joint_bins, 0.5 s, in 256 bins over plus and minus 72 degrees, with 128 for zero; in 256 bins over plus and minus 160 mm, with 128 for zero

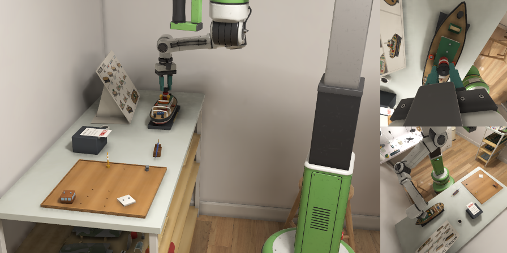R joints 85 75 -101 99 73 -82 63, 741 -356 993, 0 0 -100, -72 -69 0, 29. Torso joints 575. Base. Camera -148 1606 1692, 33 -86 -39, -93 -37 2

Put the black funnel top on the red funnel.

128 127 127 127 127 129 128 119 128 128 128 128
